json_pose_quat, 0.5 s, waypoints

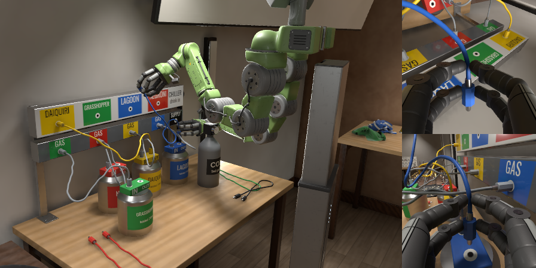R 576 -139 261, 46 89 -1, 89 -46 0, 2, tips 18 -8 148, 18 11 148, -18 14 146, -18 -13 146. L 617 121 490, 55 56 -62, 5 71 70, 2, tips 18 7 148, 18 -11 148, -18 -14 146, -18 13 146. Base. Camera -260 1429 767, 40 -87 -28, -90 -43 4
{"right": {"position": [0.576, -0.139, 0.261], "rotation": [0.365, -0.607, -0.372, -0.601], "gripper": 0.002, "thumb": [0.018, -0.008, 0.148], "index": [0.018, 0.011, 0.148], "middle": [-0.018, 0.014, 0.146], "ring": [-0.018, -0.013, 0.146]}, "left": {"position": [0.617, 0.121, 0.490], "rotation": [0.257, 0.133, 0.889, 0.355], "gripper": 0.002, "thumb": [0.018, 0.007, 0.148], "index": [0.018, -0.011, 0.148], "middle": [-0.018, -0.014, 0.146], "ring": [-0.018, 0.013, 0.146]}, "base": [0.000, 0.000, 0.000]}

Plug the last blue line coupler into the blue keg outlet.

{"right": {"position": [0.575, -0.140, 0.250], "rotation": [0.363, -0.589, -0.373, -0.618], "gripper": 0.000, "thumb": [0.018, 0.029, 0.121], "index": [0.018, -0.038, 0.107], "middle": [-0.018, -0.032, 0.112], "ring": [-0.018, 0.032, 0.112]}, "left": {"position": [0.617, 0.122, 0.489], "gripper": 0.000, "thumb": [0.018, -0.012, 0.138], "index": [0.018, 0.017, 0.134], "middle": [-0.018, 0.008, 0.136], "ring": [-0.018, -0.009, 0.136]}}
